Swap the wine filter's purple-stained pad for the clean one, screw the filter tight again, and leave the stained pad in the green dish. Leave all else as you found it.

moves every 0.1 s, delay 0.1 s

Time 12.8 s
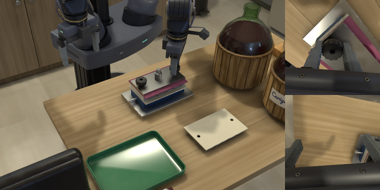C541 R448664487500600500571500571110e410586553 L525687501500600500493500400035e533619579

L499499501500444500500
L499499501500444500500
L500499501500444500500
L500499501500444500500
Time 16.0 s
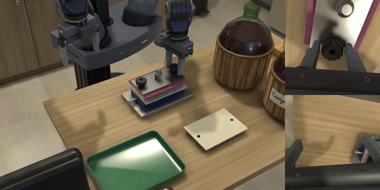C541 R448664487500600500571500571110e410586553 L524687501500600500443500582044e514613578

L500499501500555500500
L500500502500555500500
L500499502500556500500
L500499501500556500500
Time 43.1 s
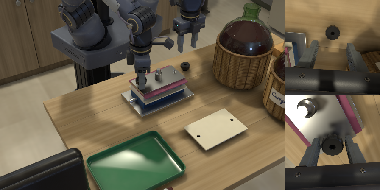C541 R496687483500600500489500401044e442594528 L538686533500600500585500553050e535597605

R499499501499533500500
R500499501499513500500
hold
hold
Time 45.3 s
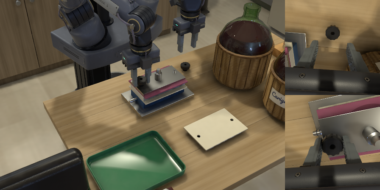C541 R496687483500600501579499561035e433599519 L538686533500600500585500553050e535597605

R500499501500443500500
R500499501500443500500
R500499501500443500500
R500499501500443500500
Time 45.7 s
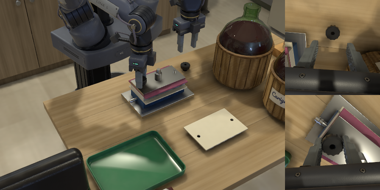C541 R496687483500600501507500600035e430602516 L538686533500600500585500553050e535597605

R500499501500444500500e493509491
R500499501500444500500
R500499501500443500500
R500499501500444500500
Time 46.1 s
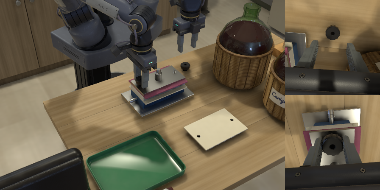C541 R496687483499600500430500571035e427605513 L538686533500600500585500553050e535597605

R500499501500444500500
R500499501500443500500
R500499501500442500500e493512489
R500499501500443500500
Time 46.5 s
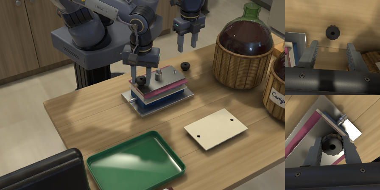C541 R496687483499600499400499496035e425609510 L538686533500600500585500553050e535597605

R500499501500443500500
R500499501500444500500
R500499501500447500510
R500499501500466500509
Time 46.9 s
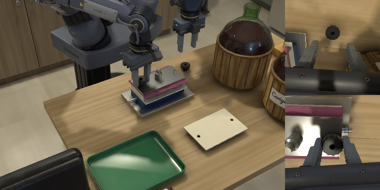C541 R496687483500600499436500423035e422613506 L538686533500600500585500553050e535597605

hold
hold
hold
hold
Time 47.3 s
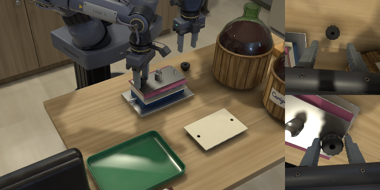C541 R496687483500600499452499412044e422614506 L538686533500600500585500553050e535597605

R500499502500504500500
R500499501500523500500e502499501
R500500501500543500500
R500500501500553500500
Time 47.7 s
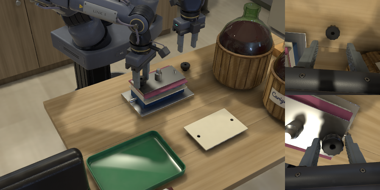C541 R496687483500600500434500425044e423612507 L538686533500600500585500553050e535597605

R500499502500552500478
R500498501500533500500
R500499501
hold
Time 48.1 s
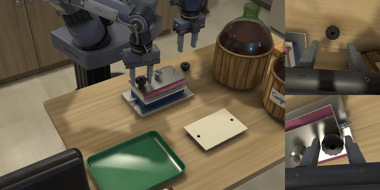C541 R496687483500600500404500473044e424609509 L538686533500600500585500553050e535597605

hold
hold
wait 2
R500499501500485500500
R500498501500469500500
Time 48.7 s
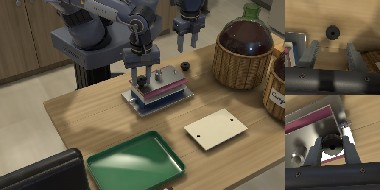C541 R496687483500600500404500472034e424610509 L538686533500600500585500553050e535597605

R500497501500462500500e495509493
R499497501500465500500
R500498501500478500500
hold
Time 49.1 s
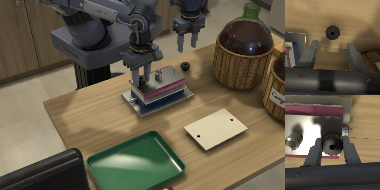C541 R496686483500600500429500429034e423612507 L538686533500600500585500553050e535597605

hold
hold
R499488501500503500500
R497478499500509500500 L499498500
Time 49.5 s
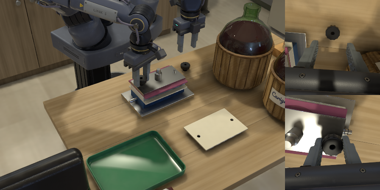C541 R496686483500600500431500428034e423612507 L538686533500600500585500553050e535597605

R491480496499525500500 L495489493
R485487493499542500500 L488479484
R482494491500550500500 L479471472
R483499491500550500500e495493508 L473470463
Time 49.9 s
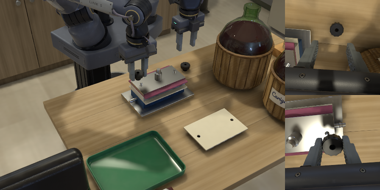C541 R491679481500600499406500465034e421606513 L534680528500600500585500553050e532598601

R484504490500551500500 L468480455
R484508491500551500500 L465492451500500500497
R483510491499551500500 L464501450
R484511492499550500500 L466506453
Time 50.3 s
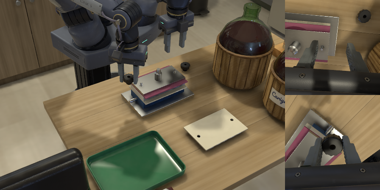C541 R484682476500600500408500540034e419603516 L521673507500600501585500553050e522609583

R485512493500551500500 L472508462499500500497
R487514494500552500500 L481508474
R488515495500552500500e501501498 L492504487
R490517495500552500500
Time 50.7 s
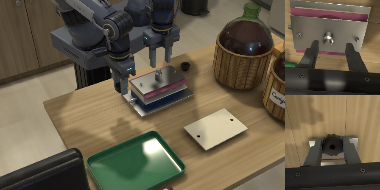C541 R479687472500600500452500588034e420602517 L511676493500600501585500553047e514622571

R491519496500552500500
R492520497500552500500
R492520497500552500500 L500499501
R493520497500550500500
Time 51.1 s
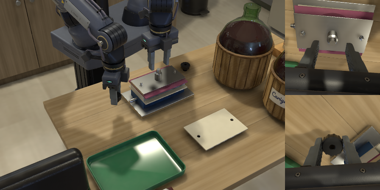C541 R474697470500600500537500593034e422603516 L510676492500600500585500553047e513623570

R494520497500544500500
R495520498500538500500
R497517499500522500500
R499513501500508500516e501507493 L500499502
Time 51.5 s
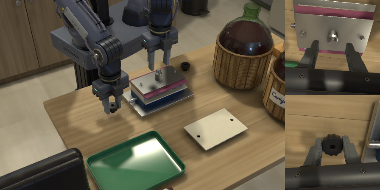C541 R472705468500600501583500555034e425604514 L510676492500600500585500553047e513623570

R500507501e499505495
Re500503498
hold
hold
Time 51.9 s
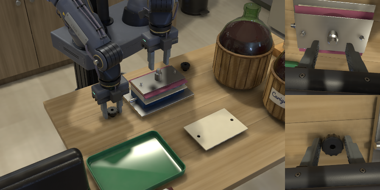C541 R472708468500600501585499553049e425605513 L510676492500600500585500553047e513623570

hold
hold
hold
R500489501 L500507502
R500478501 L500515502500500499500
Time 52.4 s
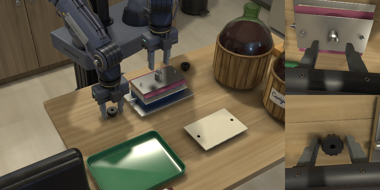C541 R472707468500600501585499553050e425605514 L510677492500600500585500553047e513623570

R500469501 L501520502
R500466502 L500520502
R500469501 L500519502
R500477501 L500515501
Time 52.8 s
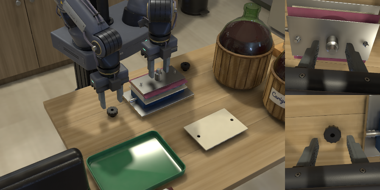C541 R472695468500600501585500553050e423601518 L510685492501600500585499553047e514624571

R500487501 L500509501
hold
hold
L500499501499500500460
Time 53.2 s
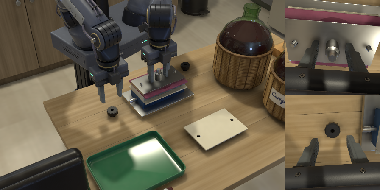C541 R472691468500600501585499553050e423600520 L510689492501600500585499553047e515624570

L500499501499500500460
L500499501500499500460
hold
L500500502500500500461
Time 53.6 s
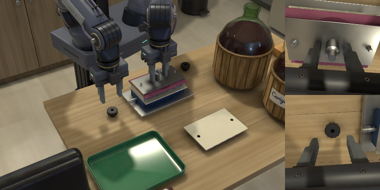C541 R472691468500600501585499553050e423600520 L510689492501600500585500553024e515624570

L500499502
hold
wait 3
R493499510498507487495 L500491502
R487498519497513474486 L500483502
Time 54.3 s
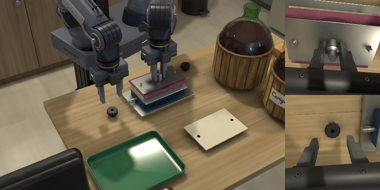C541 R471691469507600500586494551050e420598522 L510688492500600500585499553024e515624571

R486496524497515470500 L500477503
R492496523498514472500 L501476503
R495497522499513473500 L503479504
R496496522500512473492 L505479507
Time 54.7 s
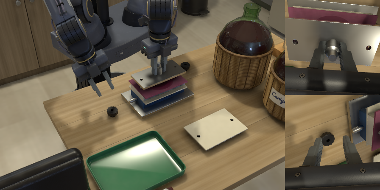C541 R467690479546588492585458533036e409591539 L511680493501600500585500553024e514622572

R503496524502511472500 L511480515
R509496526503511471500 L516479521
R512495526503510470492e488504497 L519478523
R519498525505510465500e474519477 L521475527e520476524
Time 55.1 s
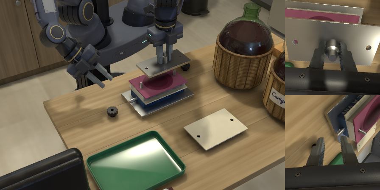C541 R469689489577563486564425517020e406590543 L517673500501600500585500553024e519613579

R528501523507510458500e461541451 L526471533e522474530
R531504519507509458495e459560437 L525471533500500501500
R527505514506507464500e465572438 L520475527
R519505509505505474500e474564455 L514482519
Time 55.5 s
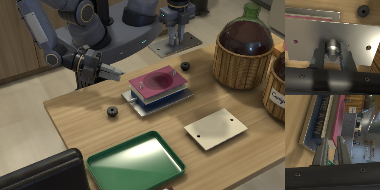C541 R481691498597512478513401502015e390614519 L527663513500600500585500553024e527602592

R509502505e488534480
R503499502500500497500e497509495
L500497501
R500500501
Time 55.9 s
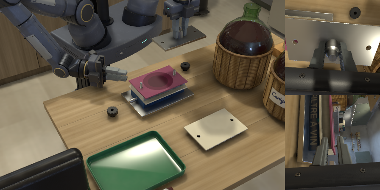C541 R483692499597502477502400499015e387622514 L528661515500600500585500553024e528601594

R503500501
R509500499500499500500
R514500498
R515500498
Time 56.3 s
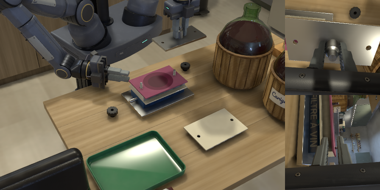C541 R487692498597502478502400499015e389624512 L528661515500600500585500553024e528601594

R515500498
R514499498
R511499499
R505499500
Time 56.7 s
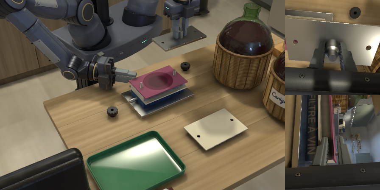C541 R493692497597502478502400499015e391626509 L528661515500600500585500553024e528601594

hold
hold
R500499501500500500485
hold
hold
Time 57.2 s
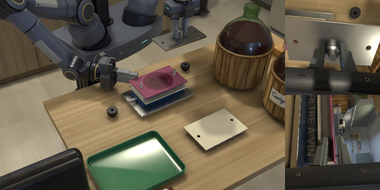C541 R493692497597502478502400499015e392626509 L528661515500600500585500553024e528601594

hold
hold
hold
R500493501
R500486501
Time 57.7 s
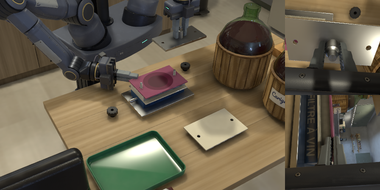C541 R493692496597502478502400499003e392625509 L528661515500600500585500553024e528601594

R500482502
R499482499
R498484489502500502500
R497486476505500504500
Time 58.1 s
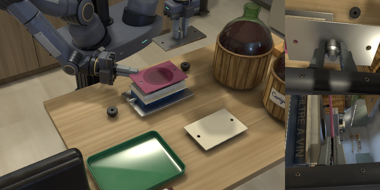C541 R493685496597503478502400498003e394616515 L528661515500600500585500553024e528601594

R495492461509501506500
R493498449512501507500
R492501444514501508500
R492501443514502509500
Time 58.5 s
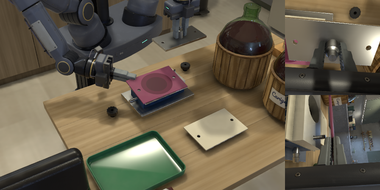C541 R491683477597515479512402484003e398610518 L528661515500600500585500553024e528601594

R492500443514502509500
R491500443514502509500
R491500444513502508500
R492499444511502507500
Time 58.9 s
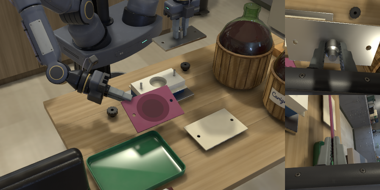C541 R488683455593531482524409467003e403611514 L528661515500600500585500553024e528601594

R492499444507502504500
R492498443504501502500
R492498444502501501500
R493497448
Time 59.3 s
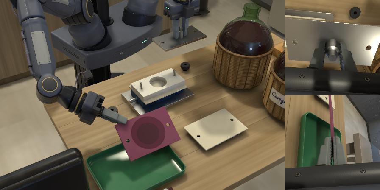C541 R485684427590540485530416455003e413624501 L528661515500600500585500553024e528601594

R494497458
R496497471
R498497486
hold
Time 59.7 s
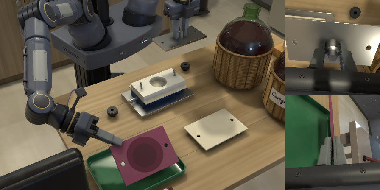C541 R483683411590541485530416455003e418635494 L528661515500600500585500553024e528601594

hold
hold
hold
hold
R501508502499500498500
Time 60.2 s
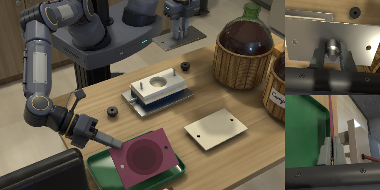C541 R483683411590541484530416455003e418635494 L528661515500600500585500553024e528601594

R502518503498501497500
R502523503
R501520502500500499519
R500512502500500500500
